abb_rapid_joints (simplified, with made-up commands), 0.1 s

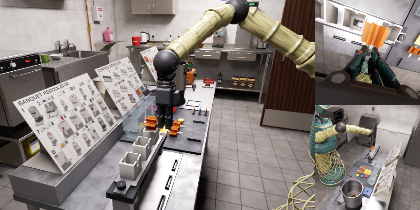R joints 123 9 54 87 -53 -67 65, 765 103 240, -1 0 -100, -9 -100 0, 14. Torso joints 616. Base. Camera 642 829 614, 19 -91 -38, -98 -21 0
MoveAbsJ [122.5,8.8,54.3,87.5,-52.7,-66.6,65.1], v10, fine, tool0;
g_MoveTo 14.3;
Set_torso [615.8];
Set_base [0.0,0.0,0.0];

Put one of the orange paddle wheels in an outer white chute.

MoveAbsJ [120.7,3.5,55.8,81.4,-51.6,-67.8,65.5], v400, fine, tool0;
g_MoveTo 6.6;
Set_torso [614.9];
